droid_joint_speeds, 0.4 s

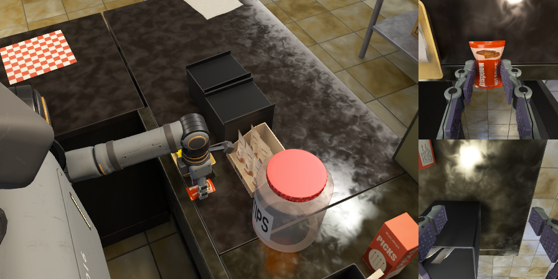R joints 49 0 50 0 -99 0, 641 -216 175, 0 0 -100, 0 -100 0, 106. L joints -11 26 109 25 -96 9, 372 312 66, 0 0 -100, 1 -100 0, 34. Torso joints 874. Camera 202 -228 937, 23 60 -77, 91 -40 -4

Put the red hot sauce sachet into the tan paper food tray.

[0.00, 0.00, 0.01, 0.00, 0.00, 0.00, 0.00, 0.00, 0.01, -0.01, 0.01, 0.01, 0.00, 0.68, 0.000]
